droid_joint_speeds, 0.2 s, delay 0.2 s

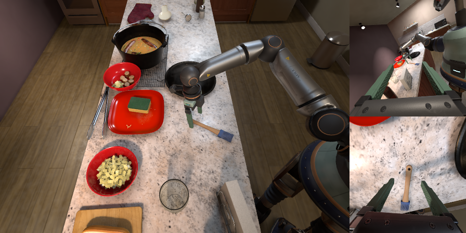R joints 49 118 -66 88 -63 85 47, 194 -607 969, -4 18 -98, -97 -25 -1, 75. L joints 66 22 -22 86 -48 90 -61, 392 47 1260, -41 -91 -7, -84 40 -36, 80. Torso joints 333. Camera 581 -348 1655, -40 -40 -83, -69 72 -2

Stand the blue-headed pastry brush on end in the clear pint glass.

[0.00, -0.02, -0.12, 0.04, -0.01, -0.14, 0.00, 0.43, 0.00, 0.00, 0.00, 0.00, 0.00, 0.00, 0.00, 0.00, 0.000]
